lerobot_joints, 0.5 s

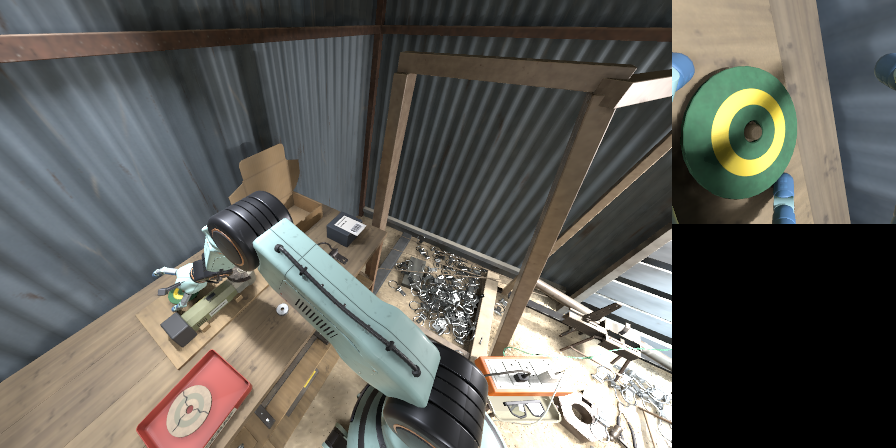R joints -11 52 84 121 24 -82, 702 230 60, 63 48 -61, 77 -51 40, 127, tips 0 -72 147, 62 36 147, -62 36 147. Torso joints 283. Base. Camera 31 151 720, 52 -52 -67, -71 -71 0
{"j1.pos": -10.8, "j2.pos": 51.8, "j3.pos": 84.4, "j4.pos": 121.4, "j5.pos": 23.5, "j6.pos": -81.6, "grip.pos": 90, "thumb_x.pos": 0.0, "thumb_y.pos": -71.6, "thumb_z.pos": 146.8, "index_x.pos": 62.0, "index_y.pos": 36.2, "index_z.pos": 146.6, "middle_x.pos": -62.1, "middle_y.pos": 35.6, "middle_z.pos": 146.9, "t1.pos": 282.6, "forward.pos": 0.0, "left.pos": 0.0, "turn_left.pos": 0.0}

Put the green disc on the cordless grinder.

{"j1.pos": -10.8, "j2.pos": 52.1, "j3.pos": 84.3, "j4.pos": 121.9, "j5.pos": 23.6, "j6.pos": -82.1, "grip.pos": 72, "thumb_x.pos": 0.0, "thumb_y.pos": -59.3, "thumb_z.pos": 148.8, "index_x.pos": 61.9, "index_y.pos": 36.2, "index_z.pos": 146.6, "middle_x.pos": -52.1, "middle_y.pos": 30.1, "middle_z.pos": 148.9, "t1.pos": 282.6, "forward.pos": 0.0, "left.pos": 0.0, "turn_left.pos": 0.0}
